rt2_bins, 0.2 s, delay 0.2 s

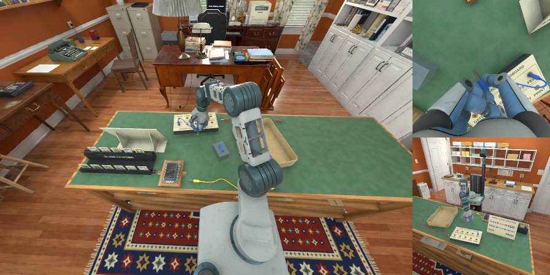R 614 232 107, -3 17 -99, 97 26 2, 0, tips 0 21 130, 14 0 160, 0 -18 95, -13 0 160. Base. Head 1 51. Camera 16 165 752, 63 2 -77, 2 -100 0

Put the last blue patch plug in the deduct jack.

0 160 134 134 133 87 127 255 128 128 128 128 128 128 128 128 128 128 128 128 128 128 128 128 128
